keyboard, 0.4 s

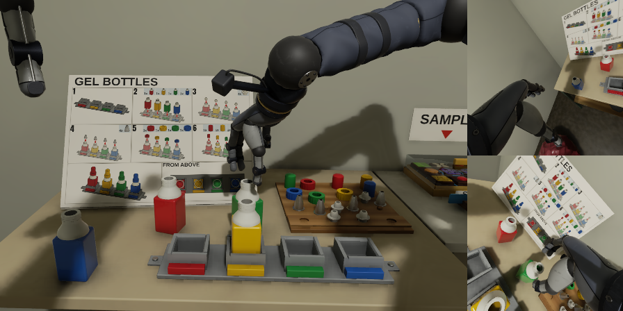R 27 226 609, 0 100 0, -43 0 91, 62, tips 15 8 124, 24 85 126, 7 85 125, -10 40 66, -21 39 59. L -179 29 284, 0 100 0, 75 0 -66, 96, tips 15 12 123, 21 -106 124, 4 -106 125, -13 -107 122, -28 -104 102. Base. Camera 351, 1 31 95, 100 -2 0

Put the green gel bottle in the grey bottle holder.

R> d2 f42 s1 q2
